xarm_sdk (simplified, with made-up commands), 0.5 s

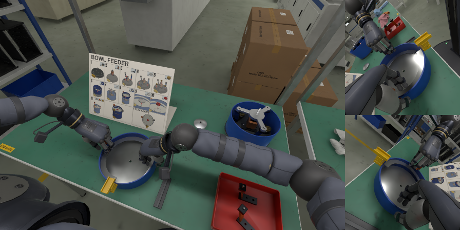R 343 185 891, -1 0 -100, -1 100 0, 20, tips 15 29 124, 24 65 125, 6 64 125, -10 40 66, -22 39 60. L 329 393 891, 0 0 -100, -12 99 0, 19, tips 15 -30 124, 23 -64 126, 6 -64 125, -10 -40 66, -22 -39 59. Base. Head 20 48. Camera 124 27 1438, 63 23 -74, 34 -94 0
right.set_servo_cartesian([343.4, 184.5, 891.3, 179.9, -0.3, -179.6])
right.set_gripper_position(179)
right.move_thumb(14.9, 29.2, 124.3)
right.move_index(23.5, 64.6, 125.0)
right.move_middle(6.1, 64.3, 125.1)
right.move_ring(-10.1, 40.0, 66.3)
right.move_little(-21.7, 39.0, 60.1)
left.set_servo_cartesian([329.3, 392.9, 891.0, 180.0, -0.2, -173.3])
left.set_gripper_position(171)
left.move_thumb(15.2, -29.7, 123.9)
left.move_index(23.3, -63.9, 125.9)
left.move_middle(6.5, -64.1, 125.3)
left.move_ring(-9.7, -40.3, 65.8)
left.move_little(-21.5, -39.3, 59.2)
base.move(0.0, 0.0, 0.0)
head.move(20.1, 47.9)

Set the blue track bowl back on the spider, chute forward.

right.set_servo_cartesian([343.3, 184.7, 881.3, 179.9, -0.3, -179.6])
right.set_gripper_position(171)
right.move_thumb(14.9, 31.0, 124.3)
right.move_index(23.5, 63.1, 125.0)
right.move_middle(6.1, 62.3, 125.1)
right.move_ring(-10.1, 40.1, 65.5)
right.move_little(-21.5, 39.0, 60.2)
left.set_servo_cartesian([329.6, 393.5, 881.1, 179.9, -0.1, -173.3])
left.set_gripper_position(162)
left.move_thumb(15.3, -31.1, 124.4)
left.move_index(23.8, -60.7, 125.8)
left.move_middle(6.5, -62.2, 125.4)
left.move_ring(-9.8, -40.3, 65.8)
left.move_little(-21.4, -39.3, 59.3)
